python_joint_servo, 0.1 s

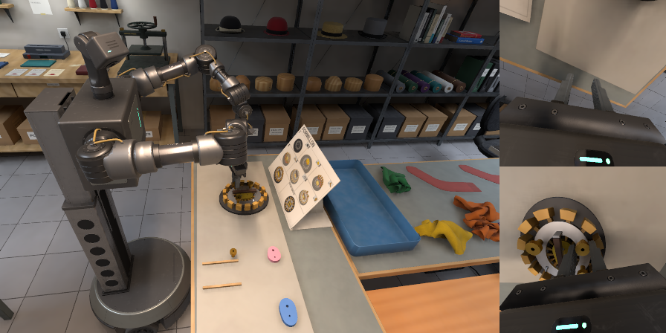R joints 95 4 -107 88 -74 5 163, 514 -38 75, 0 0 -100, -20 98 0, 24. L joints 109 17 -124 91 -62 18 -98, 569 180 126, 0 0 -100, -99 -17 0, 35. Torso joints 735. Base. Camera 328 -964 904, 20 77 -61, 98 -20 7
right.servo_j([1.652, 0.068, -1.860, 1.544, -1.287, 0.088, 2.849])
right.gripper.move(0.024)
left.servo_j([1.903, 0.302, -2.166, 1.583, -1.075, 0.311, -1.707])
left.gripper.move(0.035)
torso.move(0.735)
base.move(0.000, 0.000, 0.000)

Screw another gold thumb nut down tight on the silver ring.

right.servo_j([1.658, 0.066, -1.883, 1.547, -1.265, 0.094, 2.740])
right.gripper.move(0.017)
left.servo_j([1.898, 0.301, -2.167, 1.582, -1.072, 0.307, -1.706])
torso.move(0.738)
